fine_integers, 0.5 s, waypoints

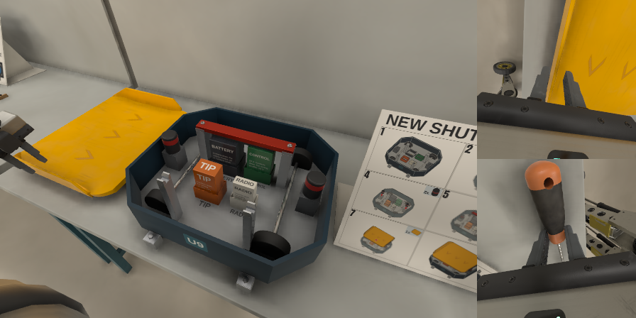R 247 -328 20, -16 22 -96, -98 6 17, 27. L 296 629 97, 18 -1 -98, 98 -6 18, 24. Base. Head 20 45. Camera 116 28 486, 67 24 -71, 34 -94 0
24706,-32789,2027,-20834,22632,4228,2692,29571,62901,9714,21847,20565,1858,2445,0,0,0,3490,7842

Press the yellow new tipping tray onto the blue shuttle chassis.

24800,-32916,2636,-20839,22632,4234,3791,29461,63222,9222,21854,20557,1859,2445,0,1,2,3482,7842
